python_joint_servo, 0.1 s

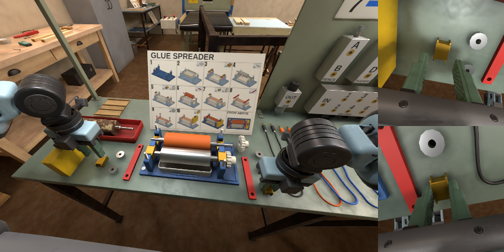R joints 128 53 -105 133 88 -81 80, 378 -207 22, 1 -1 -100, 0 -100 1, 22. L joints 144 69 -116 124 96 -84 52, 413 329 64, 0 0 -100, -1 -100 0, 36. Torso joints 375. Base. Head 6 46. Camera 206 8 429, 69 7 -72, 10 -100 0
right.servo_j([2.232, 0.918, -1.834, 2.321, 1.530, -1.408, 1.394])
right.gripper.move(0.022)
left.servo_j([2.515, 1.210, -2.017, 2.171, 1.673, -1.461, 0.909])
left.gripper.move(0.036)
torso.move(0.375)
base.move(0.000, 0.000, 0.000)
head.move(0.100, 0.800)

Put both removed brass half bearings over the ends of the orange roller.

right.gripper.move(0.000)
left.servo_j([2.485, 1.206, -2.027, 2.172, 1.645, -1.434, 0.915])
